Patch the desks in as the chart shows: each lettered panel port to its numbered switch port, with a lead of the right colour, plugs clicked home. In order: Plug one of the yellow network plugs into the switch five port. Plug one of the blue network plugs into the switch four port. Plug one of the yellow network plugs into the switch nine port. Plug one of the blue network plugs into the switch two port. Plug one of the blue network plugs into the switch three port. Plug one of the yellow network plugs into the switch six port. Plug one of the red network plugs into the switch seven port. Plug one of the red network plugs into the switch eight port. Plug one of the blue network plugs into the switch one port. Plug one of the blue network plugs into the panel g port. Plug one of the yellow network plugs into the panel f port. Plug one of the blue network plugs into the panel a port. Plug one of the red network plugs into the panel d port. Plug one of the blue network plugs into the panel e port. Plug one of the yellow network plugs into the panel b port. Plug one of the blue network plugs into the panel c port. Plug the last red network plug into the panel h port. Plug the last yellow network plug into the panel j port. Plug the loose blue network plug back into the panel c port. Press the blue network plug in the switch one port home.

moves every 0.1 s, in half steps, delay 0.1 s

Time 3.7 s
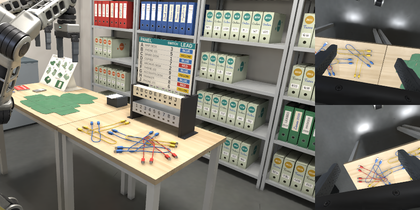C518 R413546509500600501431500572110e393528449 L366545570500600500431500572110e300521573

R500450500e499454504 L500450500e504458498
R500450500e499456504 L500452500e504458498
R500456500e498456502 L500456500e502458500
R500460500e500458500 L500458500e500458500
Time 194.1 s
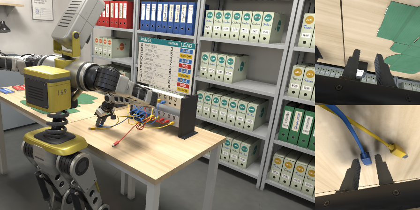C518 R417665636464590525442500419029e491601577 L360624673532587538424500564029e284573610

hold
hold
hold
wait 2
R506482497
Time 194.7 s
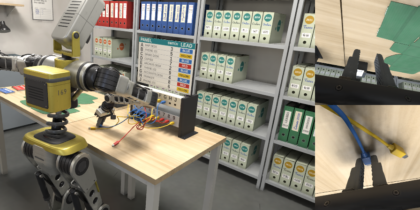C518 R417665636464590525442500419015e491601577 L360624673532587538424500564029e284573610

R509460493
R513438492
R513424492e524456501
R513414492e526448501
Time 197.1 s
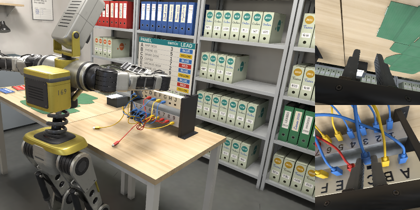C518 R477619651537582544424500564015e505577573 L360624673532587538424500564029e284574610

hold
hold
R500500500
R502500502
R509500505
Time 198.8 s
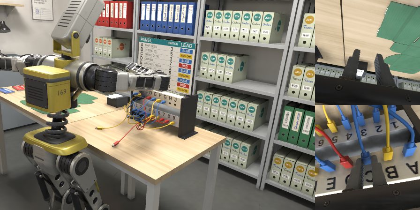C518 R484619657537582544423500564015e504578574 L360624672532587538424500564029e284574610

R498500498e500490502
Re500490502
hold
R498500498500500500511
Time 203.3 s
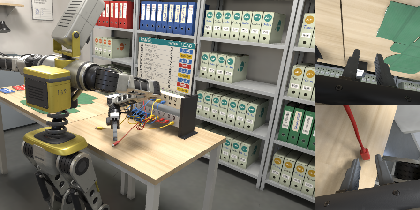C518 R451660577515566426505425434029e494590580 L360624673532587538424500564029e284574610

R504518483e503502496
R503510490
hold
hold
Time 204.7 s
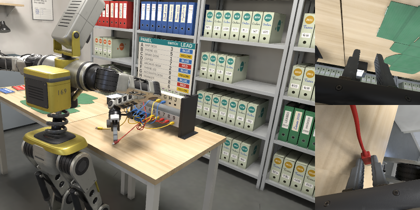C518 R451660576515566426505425434015e494590580 L360624673532587538424500564029e284574610

R494414529e497432521
R496414529498502500500e498428516
R502416528501514504500
R512422529505528509500
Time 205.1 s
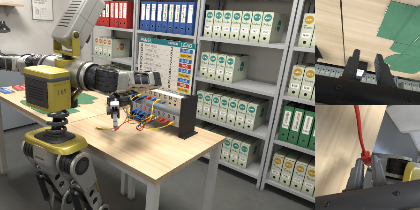C518 R450642583515566426504425434015e494577583 L360624673532587538424500564029e284574610

R526440527514548514500
R538458525518564518500
R544468527522572517500e582480397
R544470531526574513500e567486393
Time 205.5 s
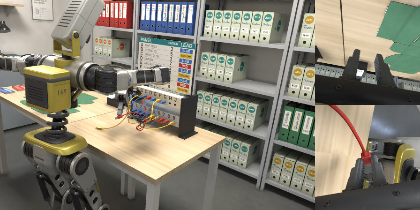C518 R454629588485572433489431429015e507570572 L360624673532587538424500565029e284574610

R546472532527576509500
R551472534529576504500
R553474536530576500500
R555478535530576494500
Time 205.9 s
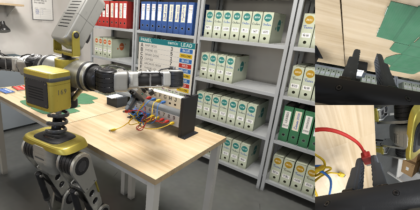C518 R465623595450580467454444432015e519568547 L360624673532587538424500565029e284574610

R559480535529576490500
R563482534527578487500
R565486534524578483500e499488415
R569490534521578477500
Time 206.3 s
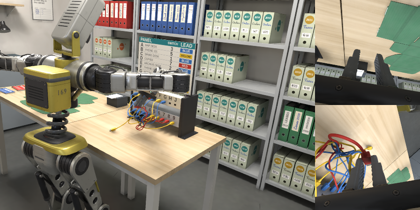C518 R477619603451586515418460459015e523566525 L360624673532587538424500565029e284574610

R570492529519580473500
R572494527515580474500
R573496523511582472500
R575496521504582471500
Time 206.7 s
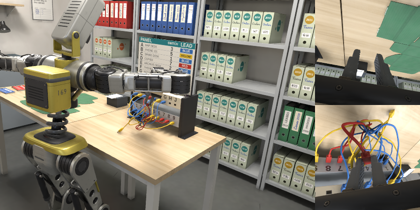C518 R492617609486587547403479508015e522565515 L360624673532587538424500564029e284574610

R572498523500572472500
R566502528499558478500e502484564
R554508529498538486500
R544508531499522492500
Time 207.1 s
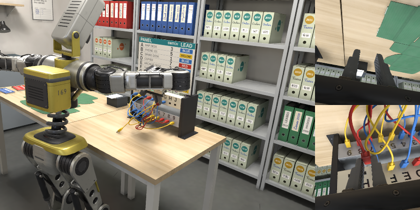C518 R507617614527585545417496556015e523563524 L360624673532587538424500564029e284574610

R534510530499510496500
R526510529
R514506518
R505502507
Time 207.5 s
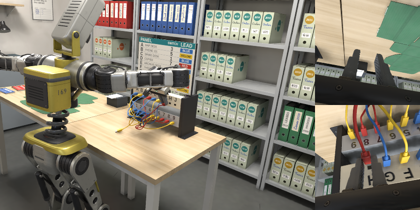C518 R515619621535584542424500564015e522563531 L360624673532587538424500564029e284574610

hold
hold
hold
hold
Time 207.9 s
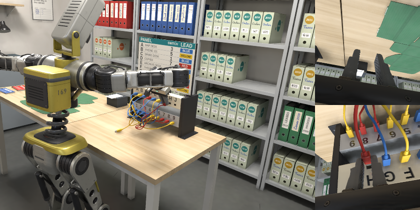C518 R515619622535584542423500564015e522563532 L360624673532587538424500564029e284574610

hold
R509500505500500498500
R515500510502500498500
R514500512
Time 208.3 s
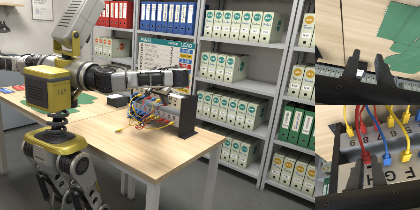C518 R516619622535584542423500564015e522563532 L360624673532587538424500564029e284574610

R512500515
R512500517
R514500516
R516500518
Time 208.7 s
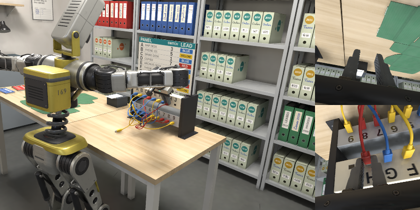C518 R519619625535584542423500564015e522563534 L360624673532587538424500564029e284574610

R517500520
R516500518
hold
R506500503
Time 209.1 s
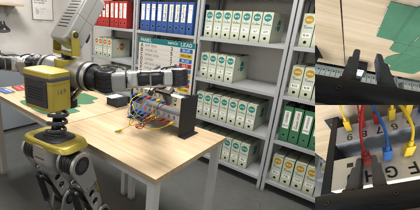C518 R520619626534584541423500564015e522563536 L360624672532587538424500564029e284574610

R500500498
R500500498
R500500498
hold
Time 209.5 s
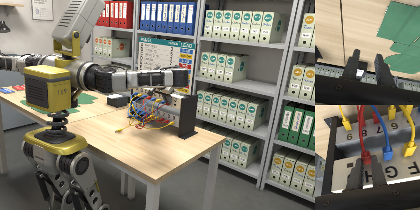C518 R520619626535583543423500564015e522563535 L360624673532587538424500564029e284574610

hold
R500500498500500500511
hold
hold
hold
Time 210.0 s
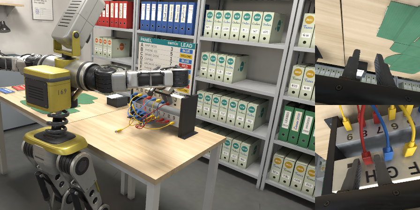C518 R520619626535583543423500564026e522563534 L360624673532587538424500564029e284574610

R496490497
R491476489
R480464484498494500507e500478484
R465460482496482502500
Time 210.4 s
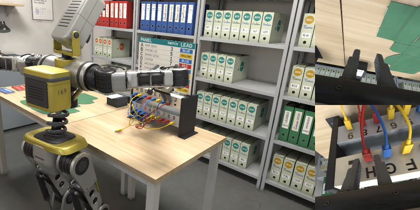C518 R518616624535583543423500564026e522563533 L360624673532587538424500564029e284574610

R448474488493462505500
R431502497489440507500
R418520504485424508500
R414526503483418506500
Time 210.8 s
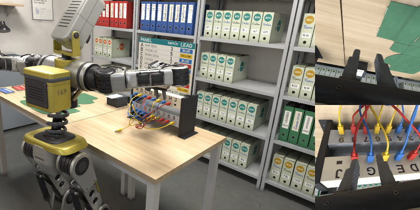C518 R506613622517587546406500535033e522560530 L360624673532587538424500565029e284574610

R413526501482418504500
R415526499484418502500e495498539
R417526499484416498500
R419524498483416494500
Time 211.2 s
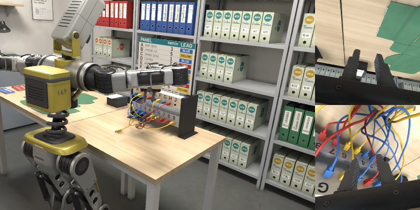C518 R488618623489593536403498475033e522561535 L360624673532587538424500564029e284574610

R421526496483416492500
R423524496485416490500
R425526496487416490500
R425524496490416487500e466498579
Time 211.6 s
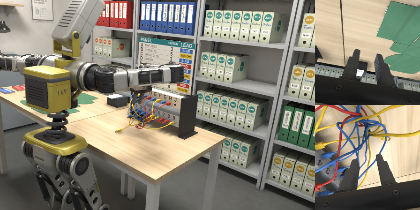C518 R471623622480597514435497424033e518562550 L360624673532587538424500564029e284574610

R427526497492418485500e460498580
R431528499494420483500e454500579
R441540497496432486500e454510568
R456550500499450490500
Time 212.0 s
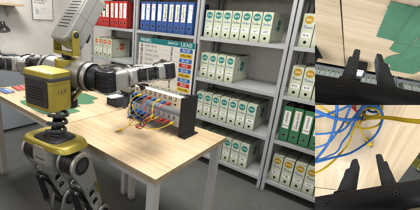C518 R456629621488599497489496401033e510562567 L360624673532587538424500564029e284574610

R472558500501468494500
R484560500501482496500
R494556499
R498550498500498500500
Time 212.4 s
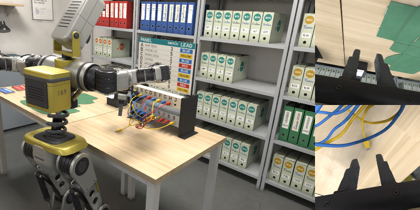C518 R450642621493600495510495401033e504567575 L360624673532587538424500564029e284574610

R498536498
R500518500
hold
hold
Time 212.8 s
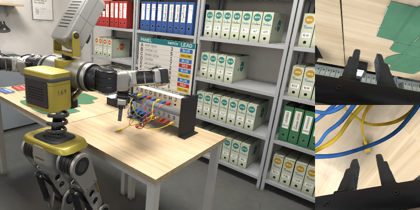C518 R450648621493600495511495401033e503572576 L360624673532587538424500564029e284574610

R500498500
hold
hold
R500498500
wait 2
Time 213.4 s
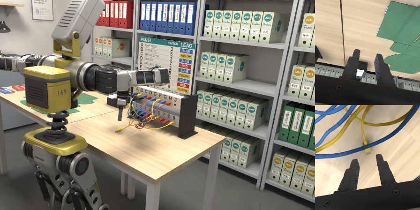C518 R450647621493600495511495401033e503572575 L360624673532587538424500564029e284574610

hold
R498516500503500506500
R498532498503500510500
R498544496502498514500
R498548498504498516500e508532485
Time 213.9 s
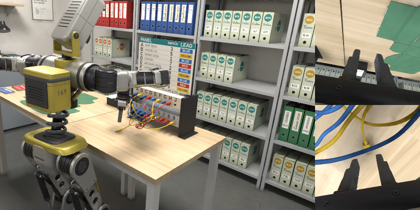C518 R450651621489599496511497401033e504574574 L360624673532587538424500564029e284574610

R496548499504498516500e508528485
R496544497504498512500
R498536498501500508500
R500524500
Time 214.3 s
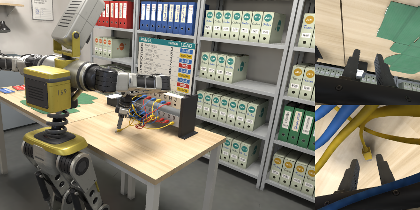C518 R449661620479598498513500401033e506581572 L360624673532587538424500564029e284574610

R500512500
hold
hold
R500500500500500500467
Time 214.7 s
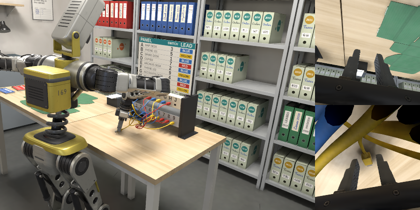C518 R449664620478597498512501401033e505583571 L360624673532587538424500564029e284574610

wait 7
R500502500
hold
hold
R502484500
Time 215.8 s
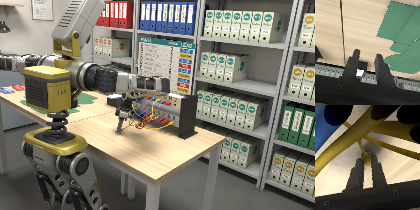C518 R449664620478597498512501401015e505583571 L360624673532587538424500564029e284574610

R506462499
R508438501
R506422501
R508412503e513452490
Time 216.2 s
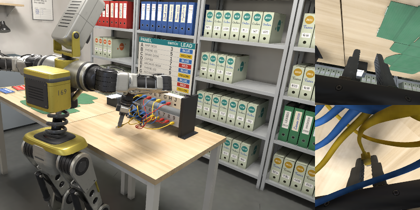C518 R450654620478597498512501401015e507579570 L360624673532587538424500564029e284574610

R508410501e511450491
R508410499e511452489
R512414498500506502500e512458482
R530428496499528504500e523466463 Le500506500
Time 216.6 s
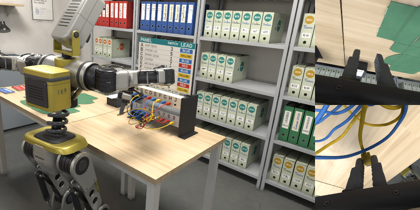C518 R452635620477597498512501401015e510569567 L360624673532587538424500564029e284573610

R547446492499554508500e533478441
R561466486502572512500e538490422
R569480485504580514500e539494408
R573488487504584514500
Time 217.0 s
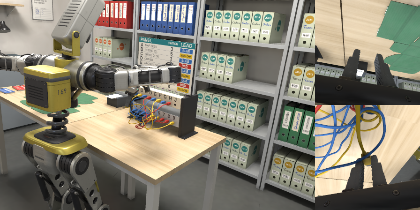C518 R463625618473596510470501404015e516564556 L360624673532587538424500565029e284574610

R573490487506584513500
R575486486507584511500
R577488484509584509500
R577488486511586507500
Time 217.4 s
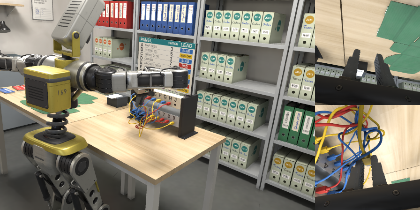C518 R478622616477592531420501440015e522564536 L360624673532587538424500565029e284574610

R579488484513586504500e501498429
R582488481512586502500e500496436
R586488477510586503500
R587488475512586498500
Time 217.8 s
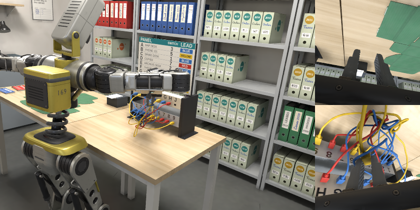C518 R495620613499588548400500498015e523565521 L360624673532587538424500564029e284574610

R582488479512584496500
R577492488512574496500
R572496499509560495500
R560502512505540495500
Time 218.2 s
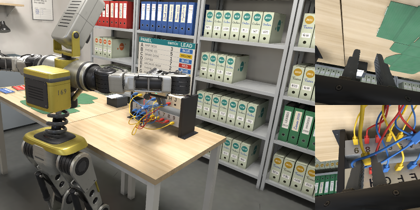C518 R512618609529583548415500552015e522566516 L360624673532587538424500564029e284574610

R547506522502522498500
R536508528e502496528
R528508527e501496524
R516506516e500496514
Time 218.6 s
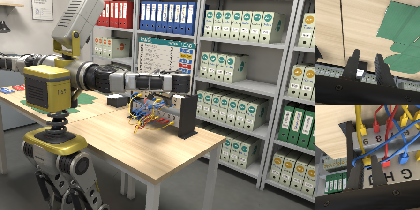C518 R521619614537582544423500564015e523566521 L360624673532587538424500564029e284574610

R507502505500500500500
hold
hold
hold
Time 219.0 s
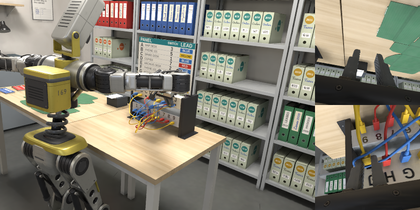C518 R523619616537582544424500565015e523566523 L360624673532587538424500564029e284574610

hold
R509500505
R515500510
R516500512
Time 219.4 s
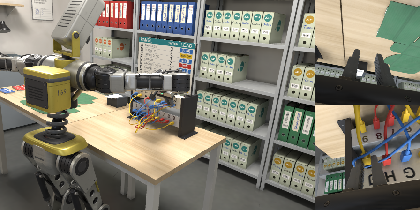C518 R523619616537582544424500565015e523566523 L360624673532587538424500564029e284574610

R516500514
R516500516
R516500518
R521500522
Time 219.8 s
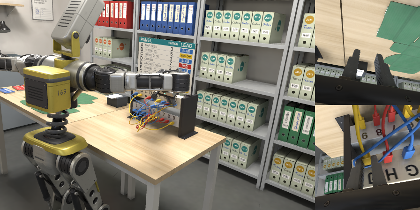C518 R526619618537582544424500565015e523566525 L360624672532587538424500565029e284574610

R521500522
R519502520502498498500
R516502516
R509502509
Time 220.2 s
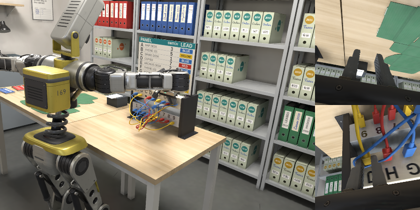C518 R527619620536583543424500565015e523565527 L360624672532587538424500565029e284574610

R504500503
R502500500
hold
hold
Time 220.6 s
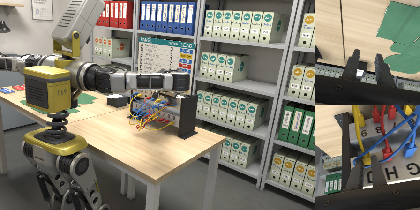C518 R527619620537582544424500565015e523566526 L360624673532587538424500564029e284574610

R505500505502498498500
R507500509503498496500
R512500515
R517500520
R519500522
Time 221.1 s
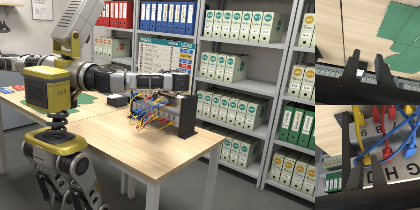C518 R527619620538581544424500565015e523566526 L360624672532587538424500565029e284574610

R517500520
R509502511
R504500503
R502500504
